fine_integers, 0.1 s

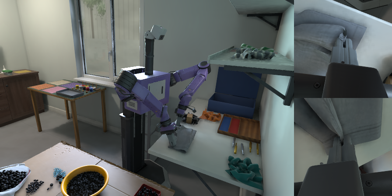R 388 -147 31, 41 9 -91, 89 19 42, 4. L 274 87 30, -6 -22 -97, -35 92 -19, 3. Base. Camera 887 -968 651, -62 71 -33, 75 67 2
38820,-14713,3138,17797,21989,4832,391,27425,8657,2972,5239,-29790,3163,269,0,0,0

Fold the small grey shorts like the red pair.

38382,-14937,3026,17792,21978,4837,0,27258,8789,2861,5241,-29782,3146,0,-2,0,-3
